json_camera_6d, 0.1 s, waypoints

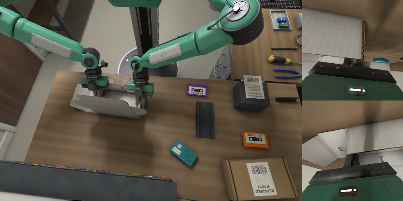R -254 -6 806, -3 80 60, 99 11 -10, 3. L -50 35 770, -4 91 42, 98 11 -14, 11. Base. Camera 752, -5 -39 -92
{"right": {"position": [-0.254, -0.006, 0.806], "rotation": [0.141, -0.589, 0.796, 0.990, 0.108, -0.096], "gripper": 0.003}, "left": {"position": [-0.050, 0.035, 0.770], "rotation": [0.174, -0.406, 0.897, 0.984, 0.112, -0.140], "gripper": 0.011}, "base": [0.000, 0.000, 0.000]}

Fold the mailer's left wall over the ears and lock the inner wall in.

{"right": {"position": [-0.254, -0.007, 0.806], "rotation": [0.138, -0.579, 0.803, 0.990, 0.095, -0.101], "gripper": 0.000}, "left": {"position": [-0.044, 0.045, 0.787], "rotation": [0.214, -0.405, 0.889, 0.976, 0.065, -0.206], "gripper": 0.009}, "base": [0.000, 0.000, 0.000]}
